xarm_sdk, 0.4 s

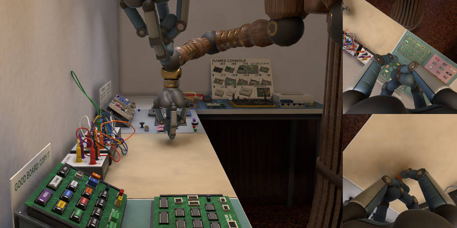R 490 -289 35, 0 -1 -100, 100 9 0, 0, tips 0 21 146, 16 0 177, 0 -23 105, -14 0 175. L 541 366 362, -22 -30 -93, -96 26 15, 0, tips 0 -20 148, 20 0 179, 0 24 107, -20 0 179. Base. Camera 581 1174 383, -6 -98 -18, -100 6 0
right.set_servo_cartesian([489.8, -288.6, 35.3, 179.9, 0.5, 95.3])
right.set_gripper_position(0)
right.move_thumb(0.0, 21.1, 146.3)
right.move_index(15.9, 0.1, 176.6)
right.move_middle(0.0, -23.4, 104.9)
right.move_ring(-14.0, -0.1, 175.5)
left.set_servo_cartesian([540.8, 366.5, 362.2, 171.0, -20.0, -101.9])
left.set_gripper_position(0)
left.move_thumb(0.0, -20.3, 147.9)
left.move_index(19.7, 0.3, 179.1)
left.move_middle(0.0, 24.2, 106.8)
left.move_ring(-19.9, -0.3, 179.2)
base.move(0.0, 0.0, 0.0)

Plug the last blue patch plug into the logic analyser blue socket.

right.set_servo_cartesian([495.6, -245.5, 24.0, 179.9, 0.2, 95.4])
right.move_thumb(0.0, 25.2, 141.5)
right.move_index(12.5, 0.1, 174.8)
right.move_middle(0.0, -24.7, 108.2)
right.move_ring(-10.6, -0.1, 173.7)
left.set_servo_cartesian([540.9, 366.8, 361.9, 171.1, -20.1, -101.9])
left.move_thumb(0.0, -26.3, 143.3)
left.move_index(19.7, 0.2, 179.2)
left.move_middle(0.0, 25.4, 112.5)
left.move_ring(-19.8, -0.3, 179.2)
